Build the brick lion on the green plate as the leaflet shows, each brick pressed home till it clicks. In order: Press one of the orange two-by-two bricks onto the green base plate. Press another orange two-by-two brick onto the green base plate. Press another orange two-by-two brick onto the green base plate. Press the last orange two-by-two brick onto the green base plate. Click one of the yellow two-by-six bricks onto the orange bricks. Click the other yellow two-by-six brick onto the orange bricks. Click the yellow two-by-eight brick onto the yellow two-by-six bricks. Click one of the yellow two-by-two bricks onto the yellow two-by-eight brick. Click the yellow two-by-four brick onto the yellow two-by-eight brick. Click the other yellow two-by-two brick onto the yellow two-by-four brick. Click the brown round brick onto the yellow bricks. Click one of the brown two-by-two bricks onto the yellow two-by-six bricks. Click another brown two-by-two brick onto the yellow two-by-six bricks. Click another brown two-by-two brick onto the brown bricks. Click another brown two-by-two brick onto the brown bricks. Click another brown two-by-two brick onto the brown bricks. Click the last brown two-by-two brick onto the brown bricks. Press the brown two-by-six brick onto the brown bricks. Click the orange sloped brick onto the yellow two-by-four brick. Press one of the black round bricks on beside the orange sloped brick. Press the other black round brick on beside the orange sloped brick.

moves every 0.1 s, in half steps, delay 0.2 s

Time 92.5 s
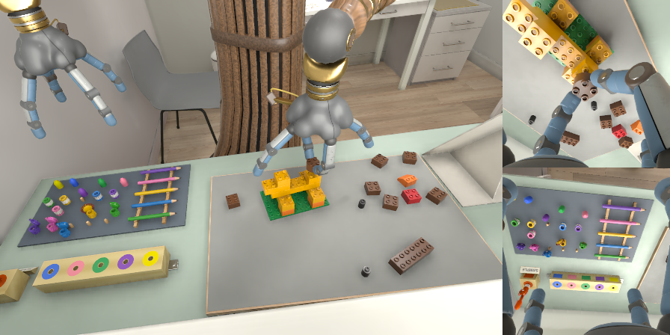C544 R389579394500600500583500444195t500390679i609500679m500609679r391500679e351516490 L526611367499600500475500597025t500521678i637500663m501477678r360500661e581527456

L500510502
L500508502
L502506502
L504504500
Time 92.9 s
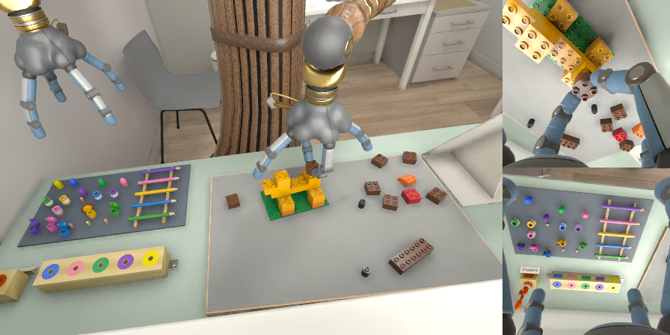C544 R389579394500600500583500444195t500390679i609500679m500609679r391500679e351516490 L526614367499600500475500597025t500521678i637500663m501477678r360500661e580528456

L506500500
L500498504
L496498506
L496500506
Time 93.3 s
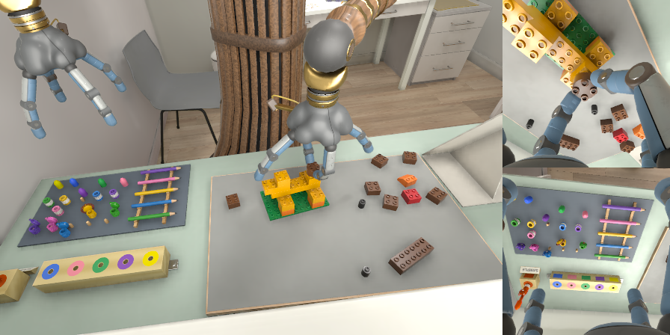C544 R389579394500600500583500444195t500390679i609500679m500609679r391500679e351516490 L527615367499600500475500597025t500521678i637500663m501477678r360500661e580528456

L500504502
L502510500
L500516502
L500516502
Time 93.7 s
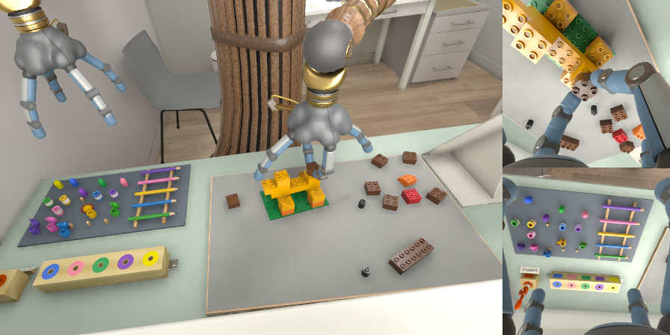C544 R389579394500600500583500444195t500390679i609500679m500609679r391500679e351516490 L526616367499600500475500597024t500521678i637500663m500477677r360500661e579528456

hold
hold
L500506502t500488493i502500499m500519490
L500502502t500499500i499500500m500501500
L500502502t500501500i499500500m500499500
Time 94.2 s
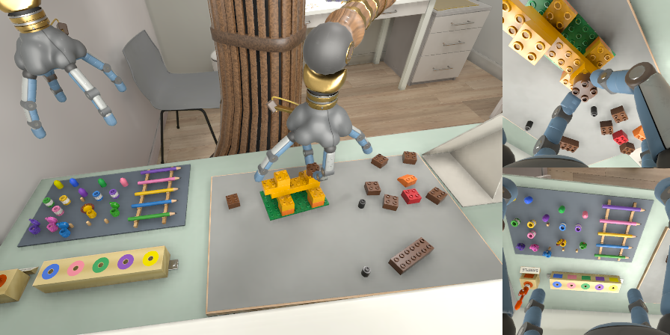C544 R389579394500600500583500444195t500390679i609500679m500609679r391500679e351516490 L526616367499600500475500597024t500521678i637500663m500477677r360500661e579528456

L500500502t500501500i499500501m500499500
Lt500501499m500499499e502498490
L500494502t500502499m500498499
L502478502t500511500i504500498m500490500r498500499
